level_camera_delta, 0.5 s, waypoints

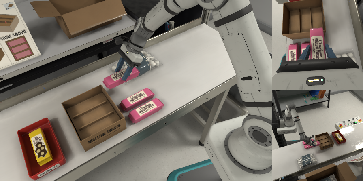R -98 643 661, -48 82 -30, -52 0 85, 51. Base. Camera 784, -4 75 66, 100 5 0

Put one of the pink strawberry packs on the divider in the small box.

R360486416500499500496 B500500500
